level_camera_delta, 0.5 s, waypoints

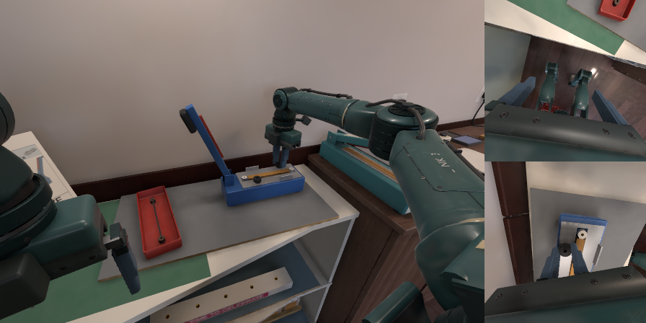R 125 353 600, 0 100 1, 61 1 -79, 22. L -183 248 113, 0 100 0, 87 0 49, 110. Base. Camera 450, 0 50 86, 100 0 0

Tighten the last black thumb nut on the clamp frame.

R500501500500631502510 L500500500 B500500500
